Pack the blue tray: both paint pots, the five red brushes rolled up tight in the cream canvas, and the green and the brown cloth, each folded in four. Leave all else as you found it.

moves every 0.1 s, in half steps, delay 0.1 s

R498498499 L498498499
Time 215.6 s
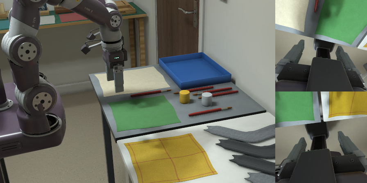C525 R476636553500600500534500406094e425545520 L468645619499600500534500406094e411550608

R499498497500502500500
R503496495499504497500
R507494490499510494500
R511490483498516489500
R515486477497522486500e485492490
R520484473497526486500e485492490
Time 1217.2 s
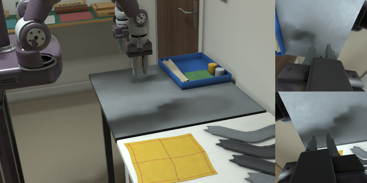C525 R497649602500600500596500527030e457535584 L479649665500600500404500473030e435537658

B500468500
B501463501
B501459500
B501454501
B501449501
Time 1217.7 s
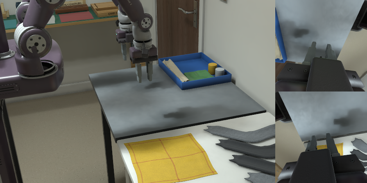C525 R502649583500600500596500527030e463535566 L484649646500600500404500473030e441537640

B502445501
B502441500
B502437500
B501434501
B501431501
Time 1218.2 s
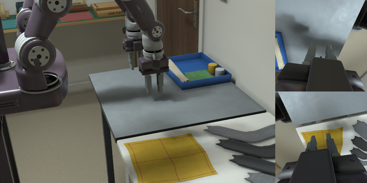C525 R511649553500600500596500527030e472535536 L494649616500600500404500473030e450537610

B502428501
B502426501
B502425501
B502424501
B502423501
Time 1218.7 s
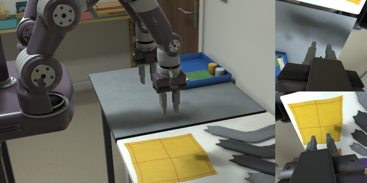C525 R523649517500600500596500528030e484535499 L505649579500600500404500472030e461537573

B502423501
B502423500
B502423500
B502424501
B502426501
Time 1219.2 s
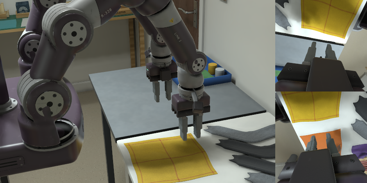C525 R535648479500600500596500528030e496535461 L517649541500600500404500472030e473537535

B501428501
B501430501
B502433501
B502436501
B502439501
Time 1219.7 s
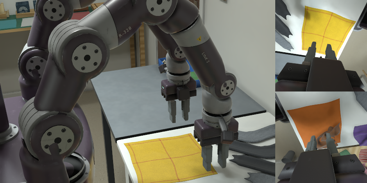C525 R546648445500600500596500528030e507535427 L528648507500600500404500472030e484537501

B501443501
B501447500
B501452500
B501457500
B501462501
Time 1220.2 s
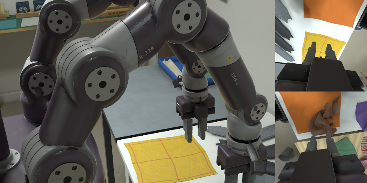C525 R554648419500600500596500528030e515535402 L536648481500600500404500471030e492537475

B501466501
B501472500
B501478500
B500483500
B500489500
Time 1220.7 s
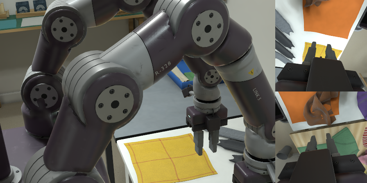C525 R559649406500600500596500528030e520535389 L540649468500600500404500471030e496537462

B500495500
hold
hold
hold
hold
